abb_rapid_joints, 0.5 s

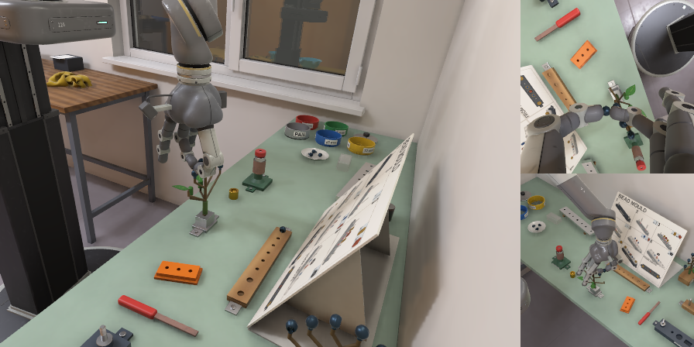R joints -23 54 -43 116 -102 -45 -20, 521 -109 175, 2 2 -100, -82 58 -1, 8, tips 0 -18 157, 30 95 176, 0 14 159, -30 101 174. Torso joints 941. Camera 796 -663 494, -22 86 -46, 95 29 9
MoveAbsJ [-22.9,54.1,-43.4,116.2,-101.7,-44.8,-19.8], vmax, fine, tool0;
g_MoveTo 8.3;
Set_thumb [0.0,-18.0,157.0];
Set_index [30.3,95.5,176.2];
Set_middle [0.0,13.5,159.3];
Set_ring [-30.3,101.2,174.0];
Set_torso [940.7];

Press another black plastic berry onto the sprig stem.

MoveAbsJ [-19.8,56.8,-40.4,116.7,-97.9,-41.7,-26.1], vmax, fine, tool0;
g_MoveTo 0.0;
Set_thumb [0.0,-15.4,155.9];
Set_index [30.3,95.4,176.3];
Set_middle [0.0,9.3,157.1];
Set_ring [-30.3,100.8,174.2];
